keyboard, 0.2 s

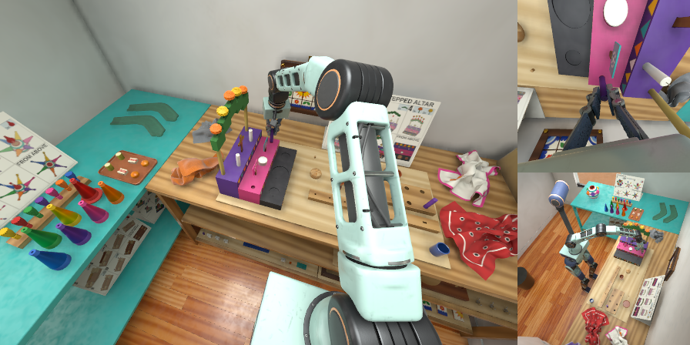R 60 589 694, -3 96 27, -99 0 -11, 15. Base. Camera 751, 0 79 62, 100 0 0

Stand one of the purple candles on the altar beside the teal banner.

> f4 x15
